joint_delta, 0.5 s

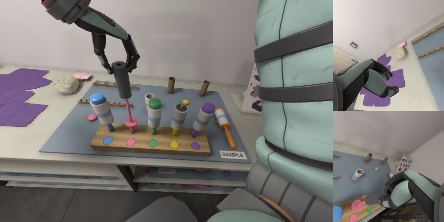R joints 153 38 -111 85 -113 145 -94, 453 -82 1165, 0 0 -100, 9 -100 0, 29, tips 13 18 105, 18 60 105, 4 60 106. L joints 106 76 -72 92 107 -86 67, 616 273 1097, 2 0 -100, -100 1 -2, 27, tips 13 -19 104, 18 -59 105, 3 -59 105. Torso joints 187. Base. Head -29 37. Camera 172 -42 1305, 56 -39 -73, -48 -87 10

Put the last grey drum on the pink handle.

R480505512513504489522485t500507499i500497499m500498499 L500500500500500500499501t500501500i500500500m500501500 B500500500
